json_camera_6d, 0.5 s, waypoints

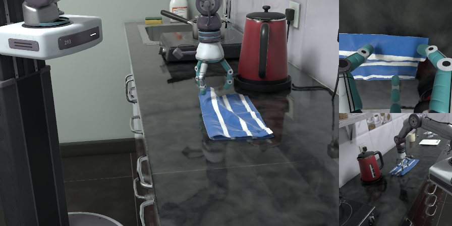R 113 -74 1208, 5 93 36, 47 -34 81, 76, tips 0 -45 123, 39 22 123, -39 22 123. Camera 429, -2 -93 -36
{"arm": {"position": [0.113, -0.074, 1.208], "rotation": [-0.880, -0.132, 0.456, 0.472, -0.336, 0.815], "gripper": 0.076, "thumb": [0.000, -0.045, 0.123], "index": [0.039, 0.022, 0.123], "middle": [-0.039, 0.022, 0.123]}}

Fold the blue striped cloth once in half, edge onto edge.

{"arm": {"position": [0.112, -0.037, 1.225], "rotation": [-0.881, -0.136, 0.454, 0.472, -0.335, 0.816], "gripper": 0.076, "thumb": [0.000, -0.045, 0.123], "index": [0.039, 0.022, 0.123], "middle": [-0.039, 0.022, 0.123]}}
